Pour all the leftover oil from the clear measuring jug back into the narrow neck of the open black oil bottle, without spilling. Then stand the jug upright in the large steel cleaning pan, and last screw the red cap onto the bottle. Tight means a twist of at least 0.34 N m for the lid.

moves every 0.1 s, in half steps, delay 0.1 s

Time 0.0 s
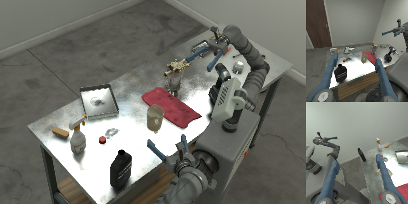C545 R577783601431529433439526575124e677825655 L536783484470526592595505529124e511833403

hold
L498500501
L494500502498502501500
L484500503494506500500
L471502508488510502500
L453504512482516502500
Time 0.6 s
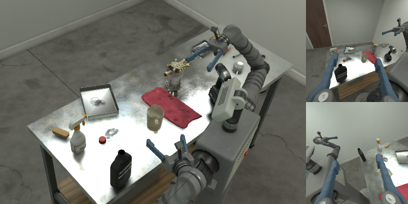C545 R577783601431529433439526575124e677825655 L535783484472528592596506528124e511833403

L436510518478522503500
L419518524476526504500
L402530530474530505500
L387548535473534503500e496518508
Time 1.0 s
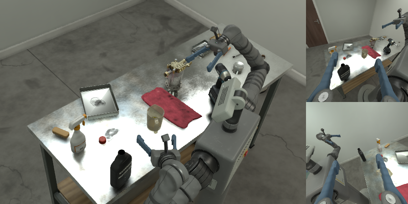C545 R577783601431529433439526575124e677825655 L525784487483539591598510515124e511834403

L374570539473538503500e496522508
L366596540473540503500e498526507
L364624541475540502500e502528506
L369652537477542500500e506530504
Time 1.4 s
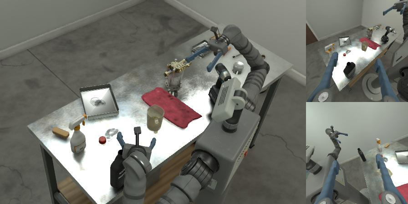C545 R577783601431529433439526575124e677825655 L508793492499550587599512495124e511838404

L378676532480542498500e507532502
L393696522482540496500e509532501
L413710511484538497500e513532500
L435714501486536496500e514530497
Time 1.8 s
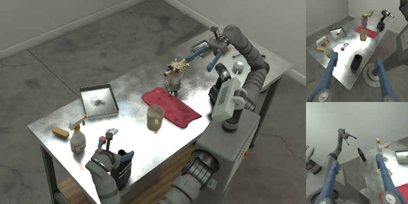C545 R577783601431529433439526575124e677825655 L488818498519559578595509470124e512842405

L455708492488534496500e514526497
L475692483490532495500e514522497
L488668479492526496500e511518496
L500638477492522496500e511514496
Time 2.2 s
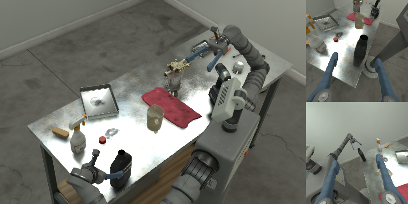C545 R577783601431529433439526575124e677825655 L479854497537563568586503450124e514847405

L504604480495516498500
L506568485
L504536492497506499500
hold
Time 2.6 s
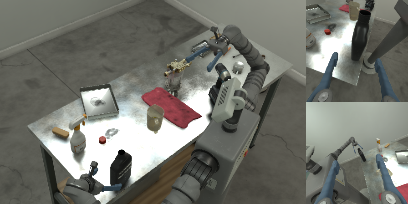C545 R577783601431529433439526575124e677825655 L480871494544564563582500442124e515849404

hold
L500502500
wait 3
R500502500499500498500
R498506501499502496500
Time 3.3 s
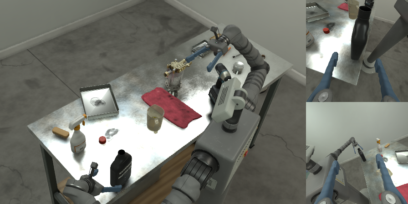C545 R577783601431529433439526575124e677825655 L480872494545564562581500441124e515849404

R496510499497504492500e494502502
R496516499496504489500e491504505
R494520500497506484500e487504506
R492524501496508482500e484504508
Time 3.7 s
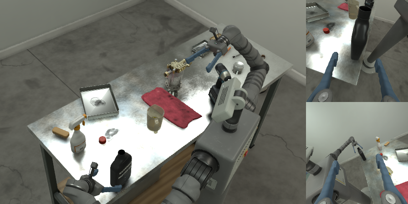C545 R576785601432531434441529575124e677826655 L480872494545564562581500441124e515849404

R489526499495510479500e482502508
R487530498494512477500e480500509
R487534498495514474500e476498510
R484536497495516472500e474496511
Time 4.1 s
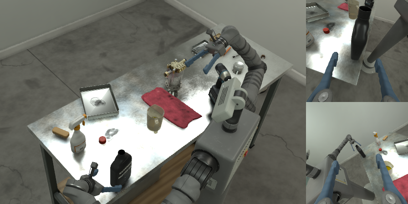C545 R575789601432537437449538577124e674826657 L480872494545564562581500441124e515849404

R482538498496518470500e470494512
R480538498495520468500e469490513
R480538498495522468500e469486513
R480538498496524470500e469482513
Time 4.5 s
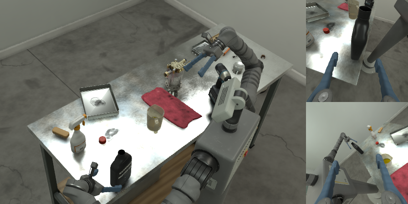C545 R572795601433547442464547580124e669825659 L480872494545564562581500441124e515849404

R480536498498524469500e468478511
R481534500500526470500e470474510
R480532503501528472500e470472510
R480530505502528474500e473470507
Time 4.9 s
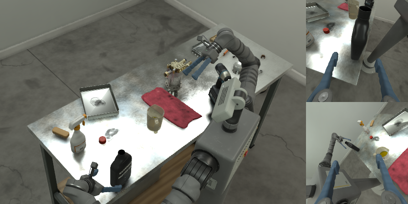C545 R569800601435557450483553583124e664822661 L480872494545564562581500441124e515849404

R483526506501528478500e477470506
R486522507502528480500e480468505
R487520506502528482500e482470504
R488516508503526484500e484470503
